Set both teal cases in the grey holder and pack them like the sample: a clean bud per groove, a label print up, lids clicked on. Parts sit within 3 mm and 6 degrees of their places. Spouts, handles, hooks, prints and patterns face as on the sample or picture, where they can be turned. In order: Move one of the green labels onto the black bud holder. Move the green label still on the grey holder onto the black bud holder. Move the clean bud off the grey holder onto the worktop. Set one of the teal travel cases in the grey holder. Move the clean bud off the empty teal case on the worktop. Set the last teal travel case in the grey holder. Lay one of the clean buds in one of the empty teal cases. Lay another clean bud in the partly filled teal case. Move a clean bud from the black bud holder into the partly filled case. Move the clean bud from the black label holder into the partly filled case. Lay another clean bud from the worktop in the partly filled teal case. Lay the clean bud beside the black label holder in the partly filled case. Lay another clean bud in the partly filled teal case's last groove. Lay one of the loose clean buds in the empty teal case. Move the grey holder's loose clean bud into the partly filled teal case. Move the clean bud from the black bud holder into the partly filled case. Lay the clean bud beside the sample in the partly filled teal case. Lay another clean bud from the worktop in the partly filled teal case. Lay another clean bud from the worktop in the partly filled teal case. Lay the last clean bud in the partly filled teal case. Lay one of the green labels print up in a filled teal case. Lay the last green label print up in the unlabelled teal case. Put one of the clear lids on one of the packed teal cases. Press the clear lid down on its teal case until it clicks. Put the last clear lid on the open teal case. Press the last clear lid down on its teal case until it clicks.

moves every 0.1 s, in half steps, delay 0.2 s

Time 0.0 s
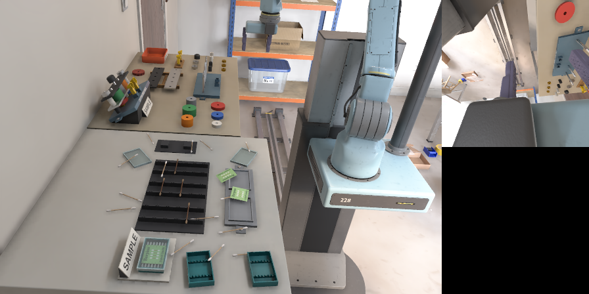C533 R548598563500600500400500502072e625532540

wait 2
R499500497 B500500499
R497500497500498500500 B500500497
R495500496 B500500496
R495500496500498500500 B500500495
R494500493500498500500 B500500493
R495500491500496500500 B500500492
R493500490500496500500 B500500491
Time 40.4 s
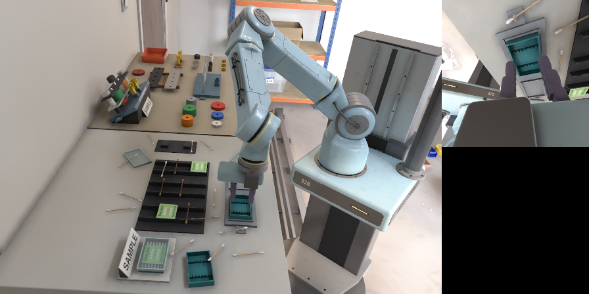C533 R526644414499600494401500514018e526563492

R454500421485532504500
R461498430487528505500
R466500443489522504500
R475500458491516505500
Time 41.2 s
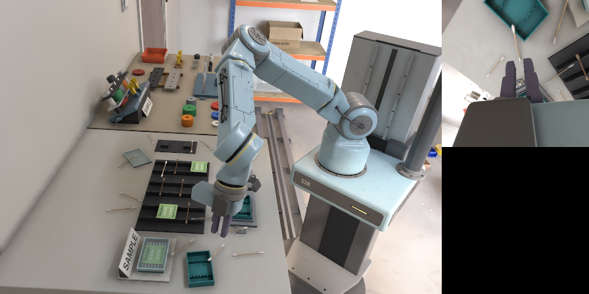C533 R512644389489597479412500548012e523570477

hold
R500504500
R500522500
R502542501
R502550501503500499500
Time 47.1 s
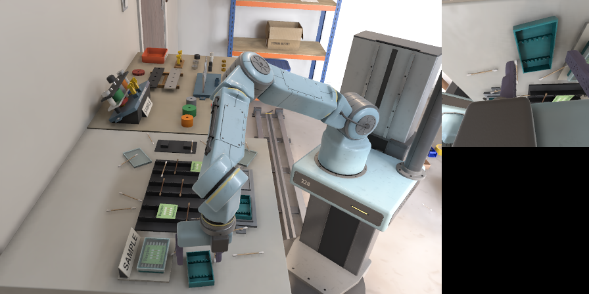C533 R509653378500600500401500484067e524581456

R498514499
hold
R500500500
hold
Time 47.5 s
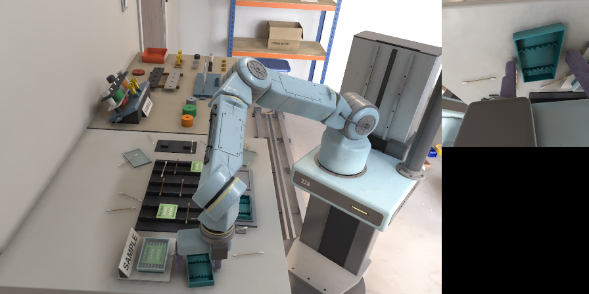C533 R509656378500600500401500484067e523583455

hold
R500500500499500502482
hold
R500500500500500500500
hold
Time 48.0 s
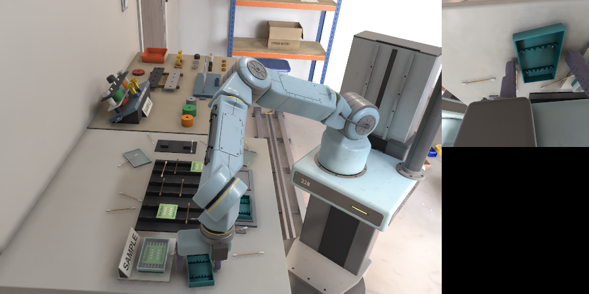C533 R509656378499600500401499484060e523583456

R500498500
R500488500
R501476503500502500497
R506462520
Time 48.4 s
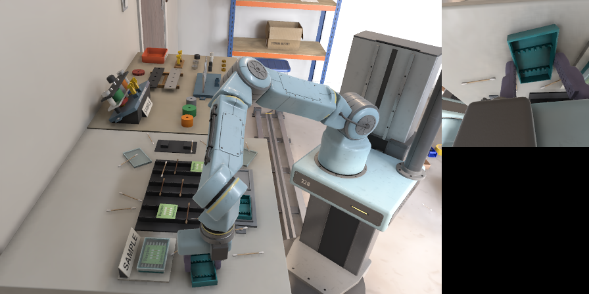C533 R509655378500600500401500484051e524582456

R513456541500504500500
R519464565500506500500
R525478588500506500500
R528488600501506498500
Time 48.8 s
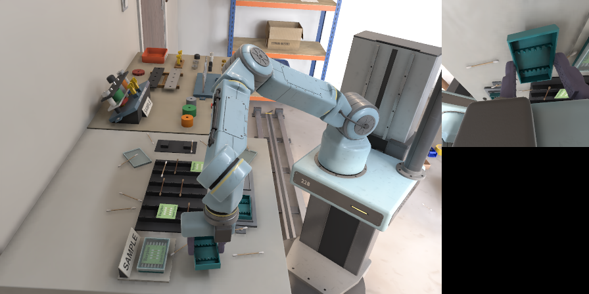C533 R512647387499600500401499487051e524574465

R531496603501506498500
R530500601500506500500
R530500601500506500500
R531500603501506498500
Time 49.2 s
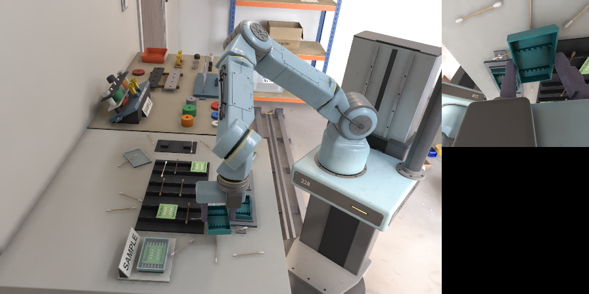C533 R518646409499600500400499492051e525565485

R529502603501506498500e517478591
R528502600500506500500e522480589
R530500601500506500500e531478588
R529502596500506500500
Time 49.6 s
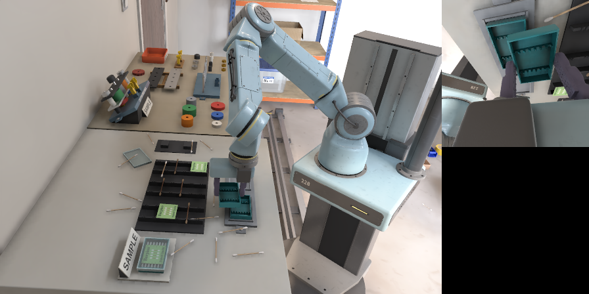C533 R525646431500600499400500496051e529560505

R525506588503506499500
R519514570503504499500
R515522550500502500500
R508526527500502500500
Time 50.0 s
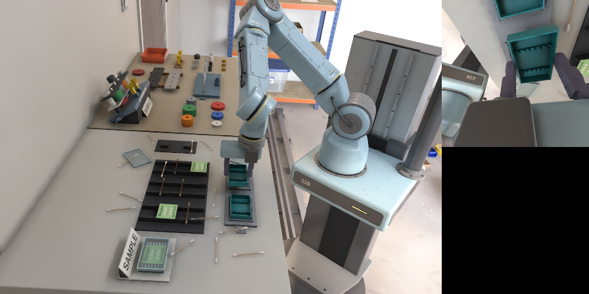C533 R531647450500600500400500500051e536556521

R502524510
R500514500
R500504500
hold
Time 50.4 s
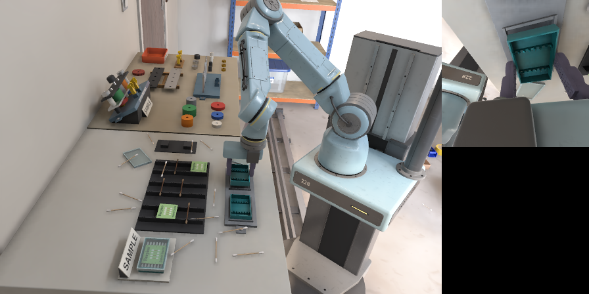C533 R532652454500600500400500501051e536557523

hold
R500502500
R501506498
R501510498
R500512500
R500510500
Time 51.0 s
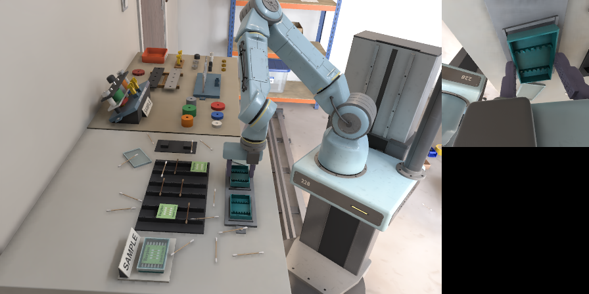C533 R532653453500600500400500501051e535558522

R500508500
hold
hold
R500500500
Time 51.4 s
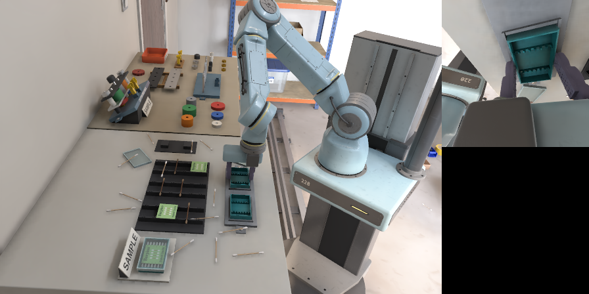C533 R532654453499600500400499501051e534559522

hold
hold
hold
R500500500500500500509
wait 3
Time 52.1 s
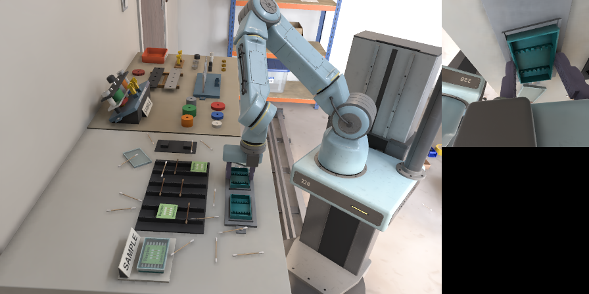C533 R532654453499600500400499501060e535559522

hold
R503496499
R501486498
R497472497
R495470496
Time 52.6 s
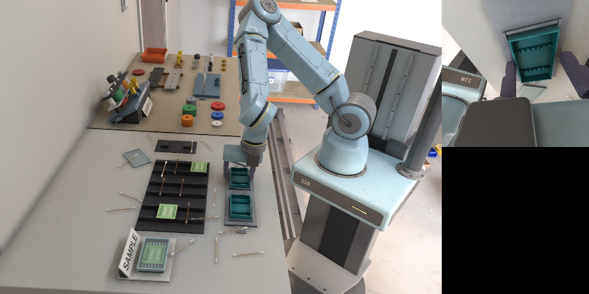C533 R532653453499600500400499501060e535558522

R497482497
R498496499
hold
hold
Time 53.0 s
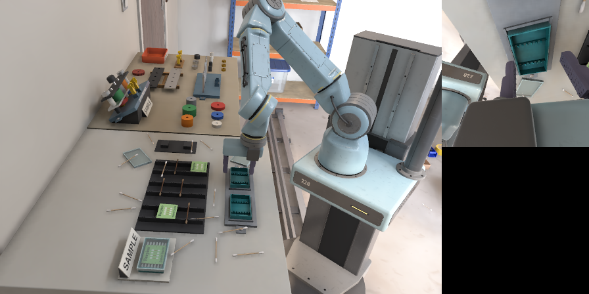C533 R532649453499600500400499501060e537556522

R496492498498500499460
R490484493498500499460
R472488479500502500460
R452496461500502500460
R435500449501500498471
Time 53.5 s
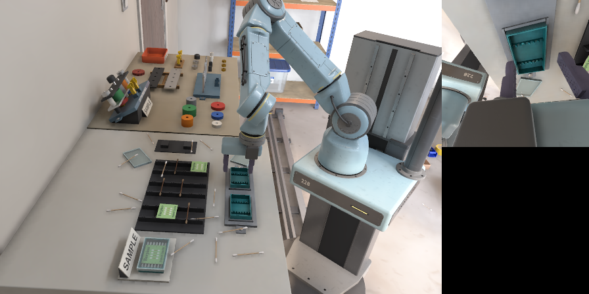C533 R530646452500600499400500502046e537556522

R431498448
R438500453500502500500
R449500462
R464500473
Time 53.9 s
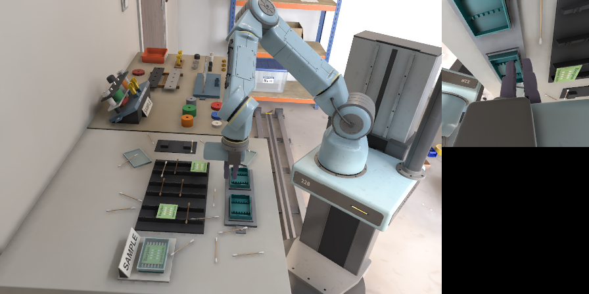C533 R516646441501600500400501502010e530561512

R477502483
R491500491
R497500497
hold
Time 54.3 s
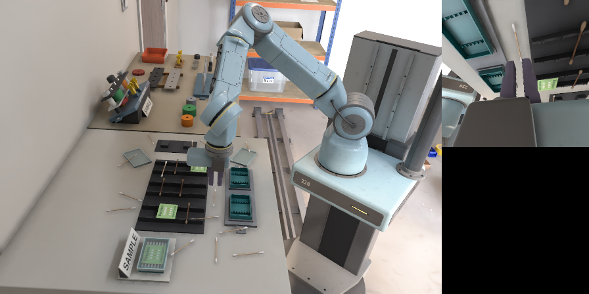C533 R509647436501600500400501503010e528563508

hold
R500520500
R500542500
R500550500502500501500
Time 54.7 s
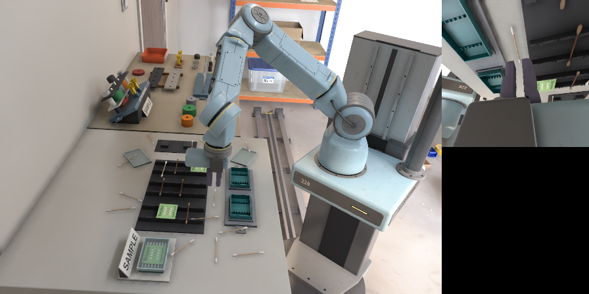C533 R509648436500600500400500503010e527564508

R500542500
R500532500
R500518500
R500508500
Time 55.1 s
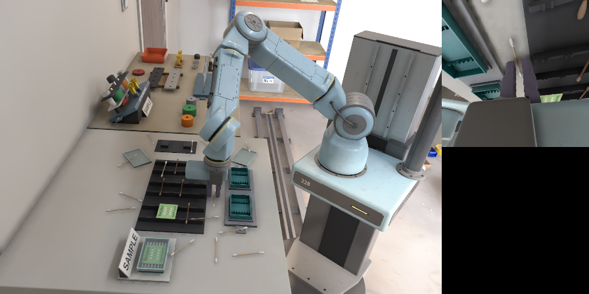C533 R509657435500600500400500503010e524569506

hold
hold
R500502500500500500490
hold
hold
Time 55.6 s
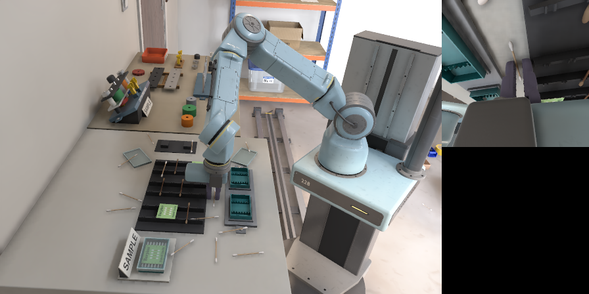C533 R509658435500600500400500503010e523569506

hold
hold
hold
R502496501
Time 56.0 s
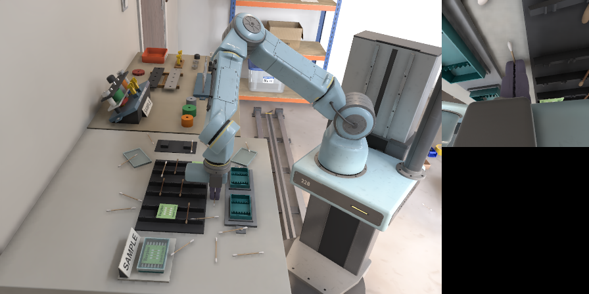C533 R509658435500600500400500503001e523569506

R502484501
R505466509
R513452521
R528458541500498500500
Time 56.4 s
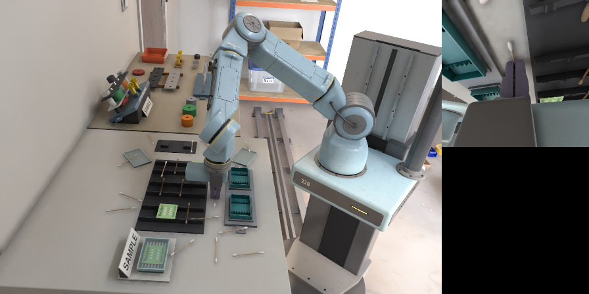C533 R509656436500600500400500503001e525566507

R540476562e534472561
R545494570
R540504562
R526514540501498498500
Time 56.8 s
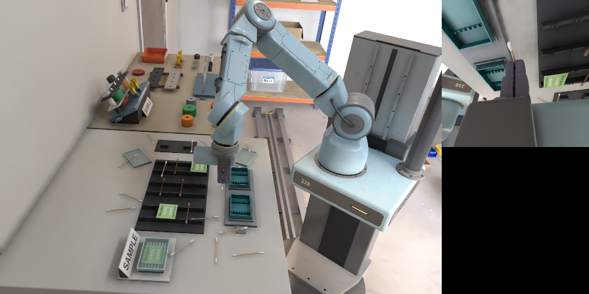C533 R516648446499600500400499502001e533560519

R513520519
R504518506
hold
R500502500
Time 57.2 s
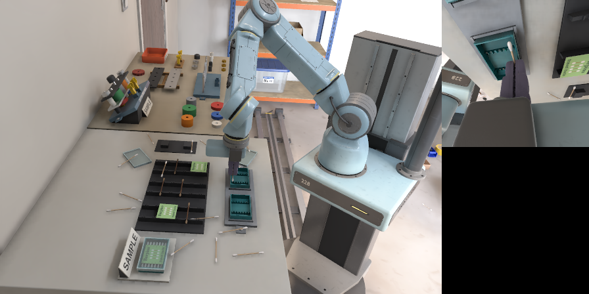C533 R521651454500600500400500501001e534560523

hold
hold
R500500500500500500510
R500500500500500500506
hold
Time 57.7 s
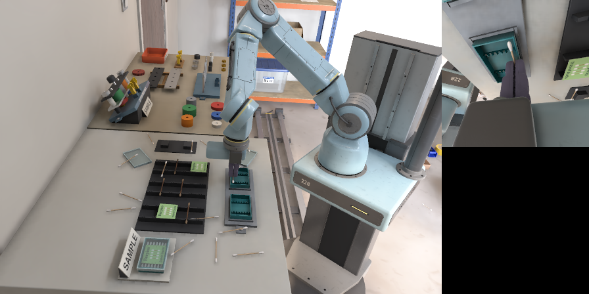C533 R521652454500600500400500501002e534560523

hold
R500494500
R500482500
R503470512497498501500
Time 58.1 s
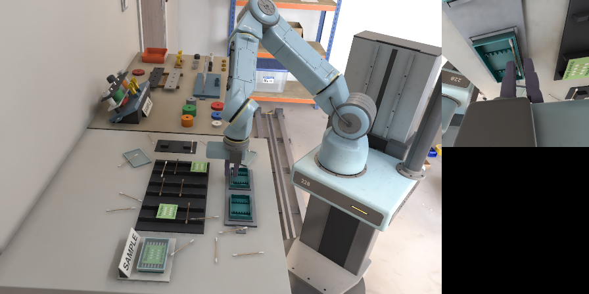C533 R521652454500600500400500501012e534560523

R510464537496496500500
R517470565494494499500
R525484588492492499500
R523494600492492499500
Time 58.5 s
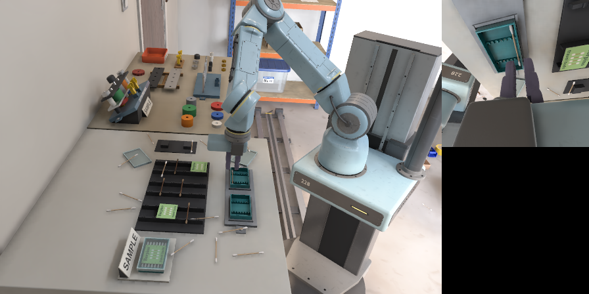C533 R522645459500600498400500499012e542555532

R516500606492494499500
R516502601492494499500e578514596
R525500596492492499500e584516588
R528500585494492499500e581514573
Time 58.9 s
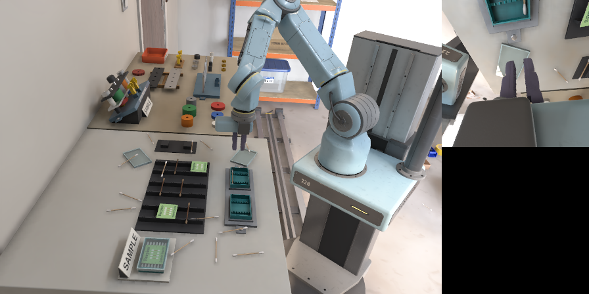C533 R527644481501600492400500494012e559556553

R527500567496494500500e570512553
R521502551496496498500
R518500534
R509500519
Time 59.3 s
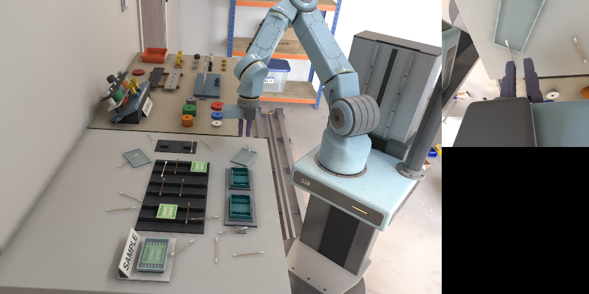C533 R533644498501599487401500489012e575559566

R503500508500500500500
hold
hold
hold
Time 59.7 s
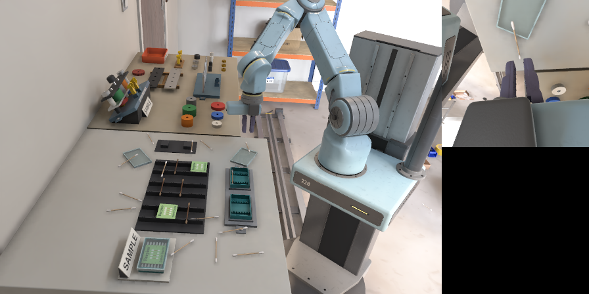C533 R535644501502599486401500488012e578559568

R498524499
R499546497
R499554497498500499500
R501548498
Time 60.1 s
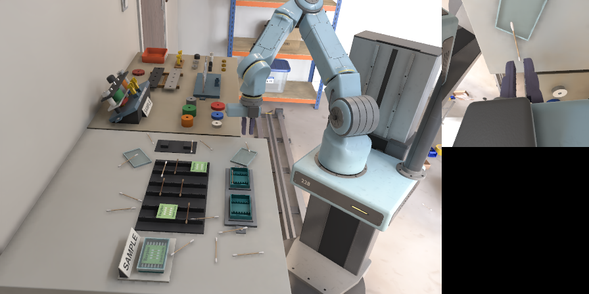C533 R534649501502599486401500488012e575561568

R500536500
R500522500
hold
R500502500
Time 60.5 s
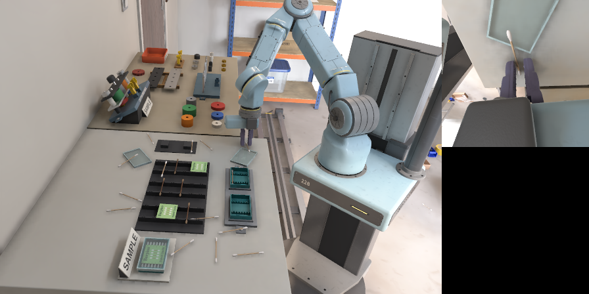C533 R534657501502599485401500488012e570566569

hold
hold
R500500500499500502488
hold
R500500500500500500500
